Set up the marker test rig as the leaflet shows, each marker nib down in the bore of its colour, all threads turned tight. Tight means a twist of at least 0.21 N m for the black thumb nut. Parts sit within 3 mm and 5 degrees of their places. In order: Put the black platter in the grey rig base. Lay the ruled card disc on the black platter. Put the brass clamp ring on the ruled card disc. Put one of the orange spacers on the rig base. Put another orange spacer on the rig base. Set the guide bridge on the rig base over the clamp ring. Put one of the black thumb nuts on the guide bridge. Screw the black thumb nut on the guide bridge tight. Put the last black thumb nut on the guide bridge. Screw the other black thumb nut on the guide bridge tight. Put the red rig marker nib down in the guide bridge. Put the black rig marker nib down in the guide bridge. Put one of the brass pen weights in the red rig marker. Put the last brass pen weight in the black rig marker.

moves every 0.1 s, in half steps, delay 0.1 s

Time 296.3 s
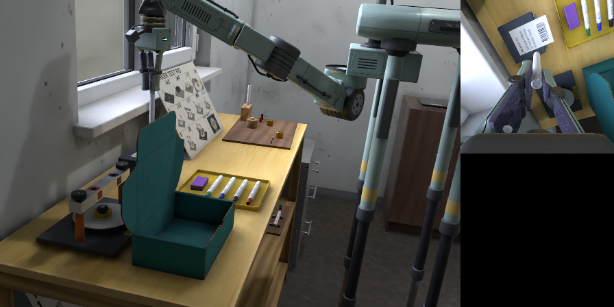C519 R452558558501600500580499441012e533535558

B500528500
B500532501
B500536501
B500538501
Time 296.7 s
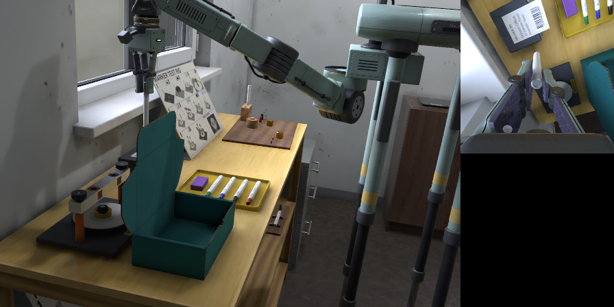C519 R450558547501600500581499441012e531535547

B500541500
B500543500
B500544500
B500545500
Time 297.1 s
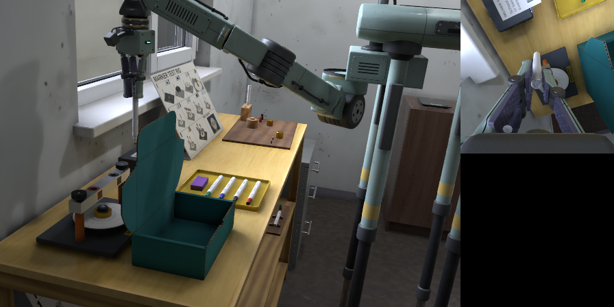C519 R446558533501600500581499441012e527535531

B500546500
B500546501
B500545501
B500543501
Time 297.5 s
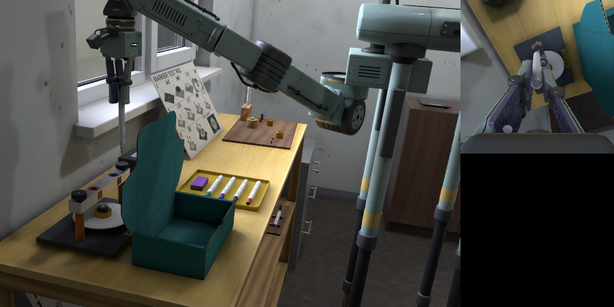C519 R441558512501600500581499441012e522535513

B500541500
B500538500
B500534500
B500530501
